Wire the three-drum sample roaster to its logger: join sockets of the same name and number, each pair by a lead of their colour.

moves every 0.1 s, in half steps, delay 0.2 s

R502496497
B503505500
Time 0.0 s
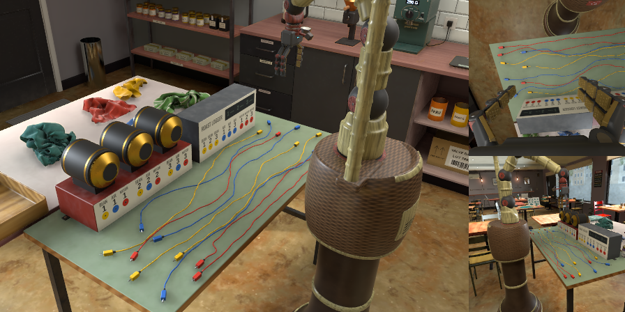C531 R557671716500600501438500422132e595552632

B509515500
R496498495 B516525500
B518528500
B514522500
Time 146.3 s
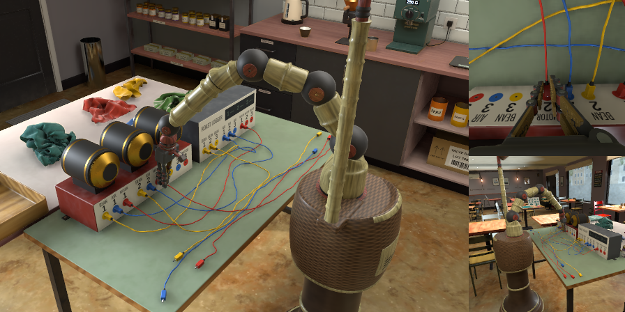C531 R427765646485598511444501417013e514630618

hold
hold
R487490508502500504510
R498494503500502500500
R499496502499502502500
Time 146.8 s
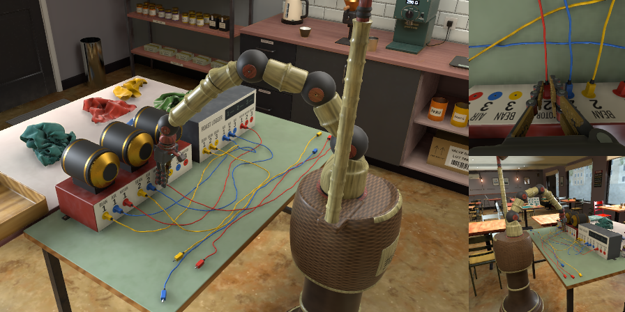C531 R426765646485598511445500417013e514631618

R501496503
hold
R509490494502500501500
hold
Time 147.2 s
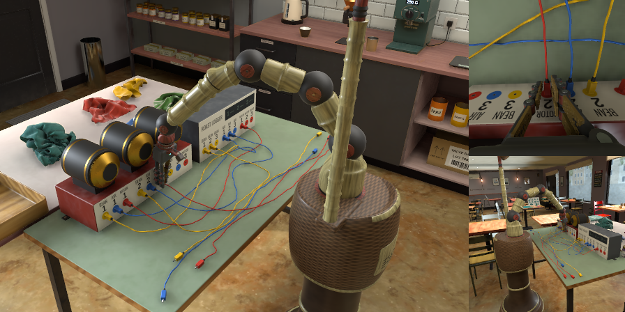C531 R425765647485598510444500417023e514630618

hold
hold
hold
hold
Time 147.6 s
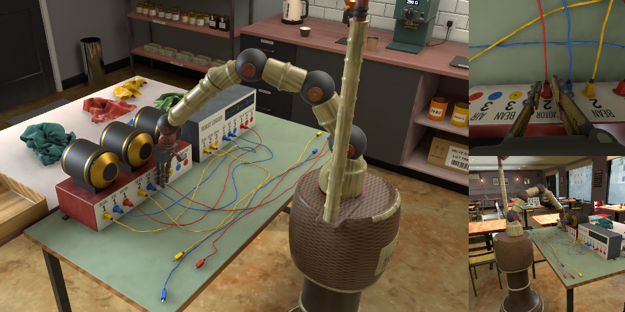C531 R426765646485598510444500417023e514629618

hold
hold
hold
R504496501
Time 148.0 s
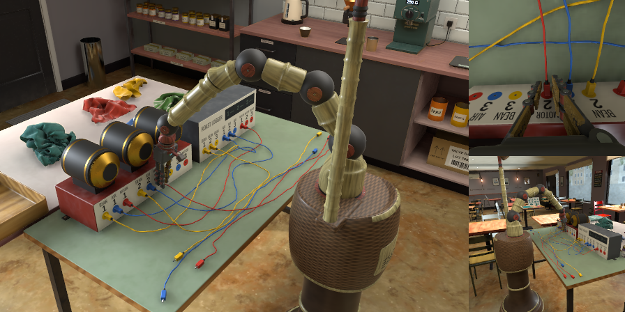C531 R426765646485598510444500417023e514629618

hold
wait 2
R511482495
R521466490
R540452491500506500500
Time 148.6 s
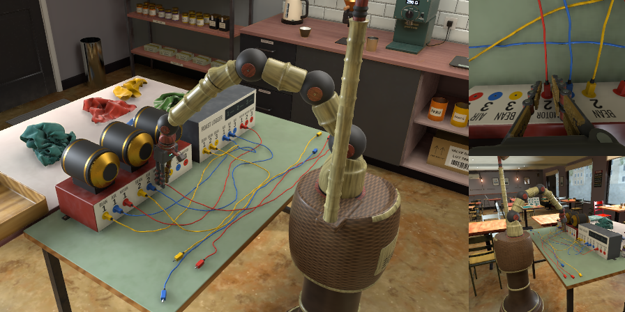C531 R427764646485598510444500417023e515628617

R558450501500514500500
R578466524500518500500
R593484544500522500500
R601498557498524499500
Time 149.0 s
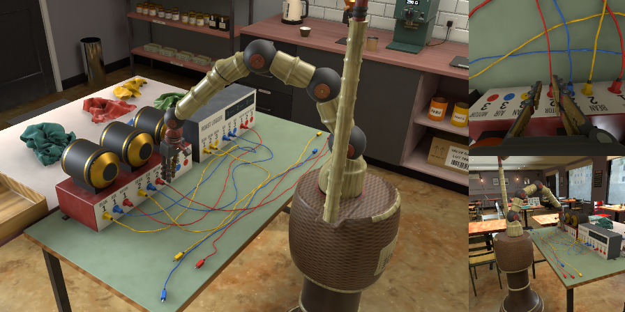C531 R440755648486598512436500423023e524619616

R601500562498524499500
R602502560501522498500
R603500558501522498500
R605498559501522498500
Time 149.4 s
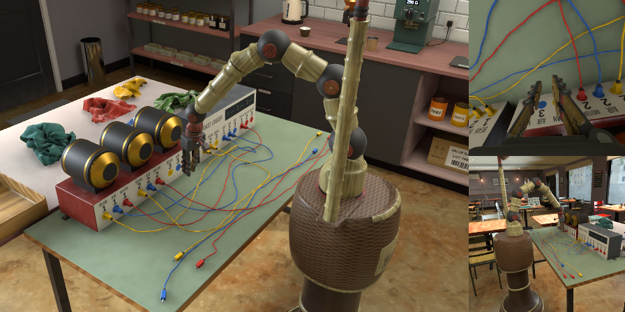C531 R458756659487598513426499433023e534613621

R604500561501524498500
R604502561501524498500
R602500563501524498500
R604500561501522498500
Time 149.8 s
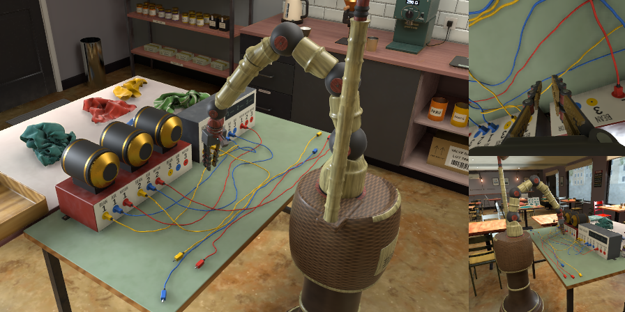C531 R480757671490598515416499446023e545609626

R604500561500522500500
R604502561501524498500
R604502561501524498500
R604500561501522498500
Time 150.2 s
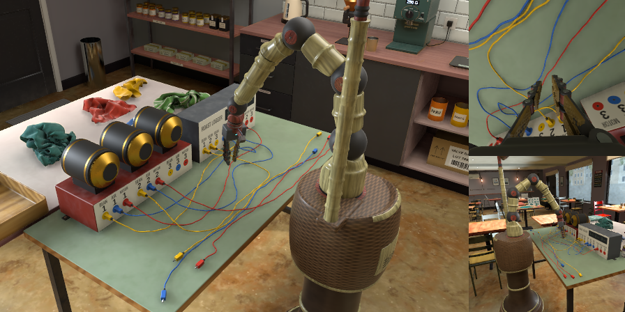C531 R504758685493598517407499463023e555606631

R604500561501522498500
R602500563501524498500
R602500563501524498500
R604502561501524498500
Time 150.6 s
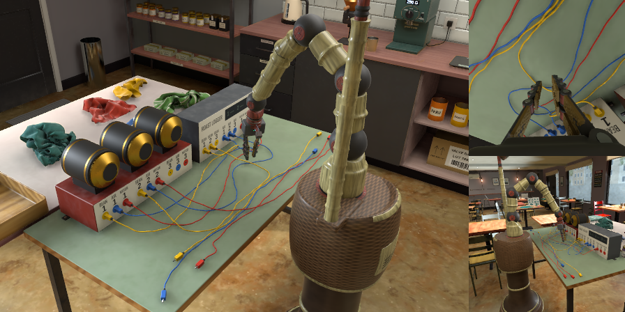C531 R525758697495598517402499479023e564605637

R605502559501522498500
R604502561501522498500
R602500560501524498500
R602500560501524498500
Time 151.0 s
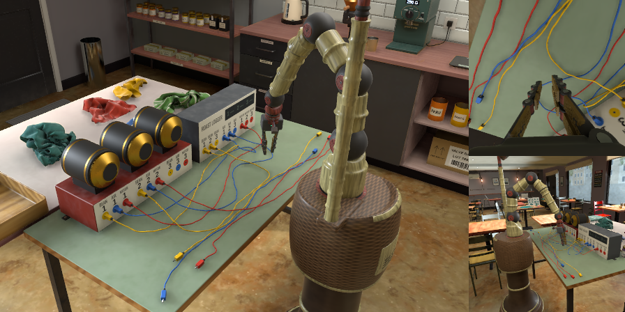C531 R544759708497598518400499493023e573605643

R602500560502522497500
R602502560502522497500
R602500560501524498500
R602500560501524498500
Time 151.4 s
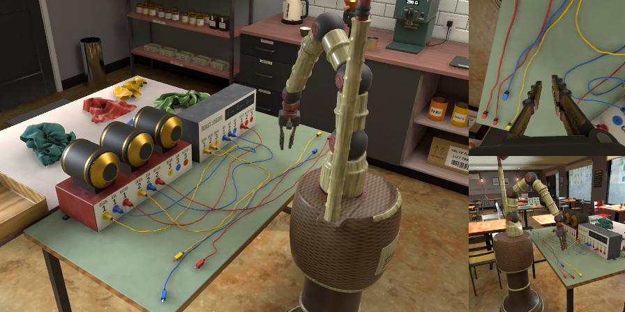C531 R566760720501598518400499510023e581607650

R602500563501524498500
R602500560501522498500
R602500560501522498500
R601500562502522497500
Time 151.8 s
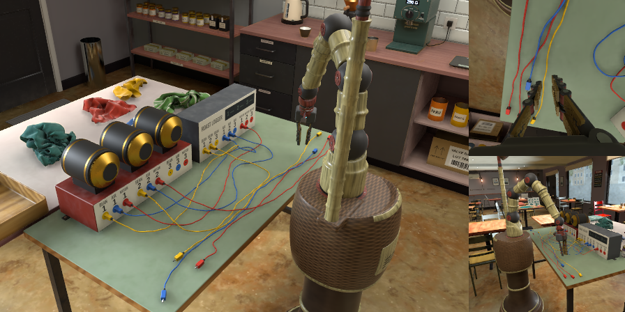C531 R587761732503598517404499526023e591610658

R601500562502524497500
R600502559501524498500
R600504559501522498500
R592512553501522498500
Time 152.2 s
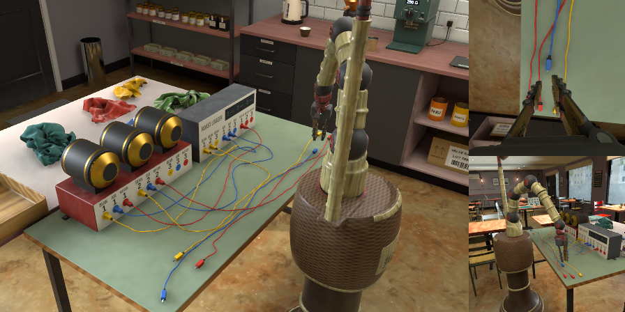C531 R611762746507598516410499544023e600615665

R579522544501522498500
R555528533501520498500
R534526521502516497500
R514518507502510497500
